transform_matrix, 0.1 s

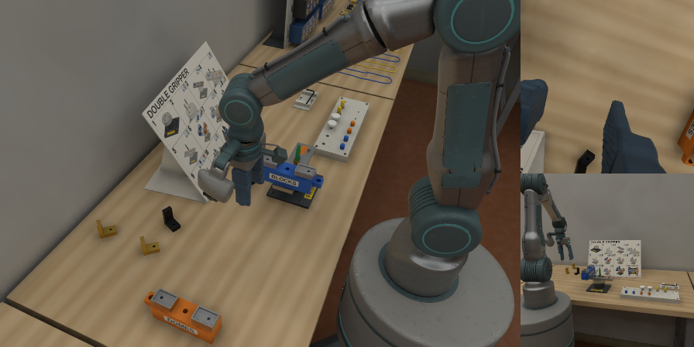R 398 158 1048, 0 -2 -100, -21 98 -2, 55. Base. Camera 10 661 1695, 42 -61 -67, -81 -59 3
matrix: -0.978 -0.209 0.004 0.398 -0.209 0.978 -0.017 0.158 0.000 -0.018 -1.000 1.048; gripper: 0.055
base: 0.000 0.000 0.000

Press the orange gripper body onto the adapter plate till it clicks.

matrix: -0.978 -0.209 0.002 0.395 -0.209 0.978 -0.004 0.212 -0.001 -0.005 -1.000 1.033
